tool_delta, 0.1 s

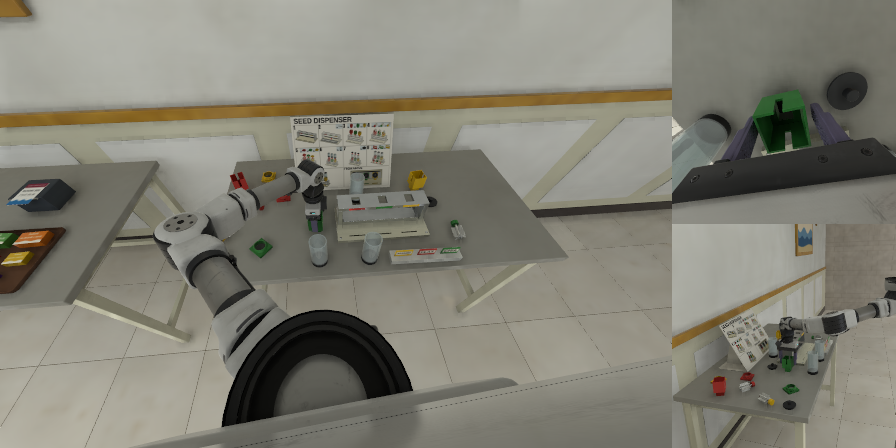R -76 656 526, 0 100 0, 0 0 100, 72. Base. Head -8 52. Camera 710, 0 79 61, 100 0 0

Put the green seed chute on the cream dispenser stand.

R500500500500500500471
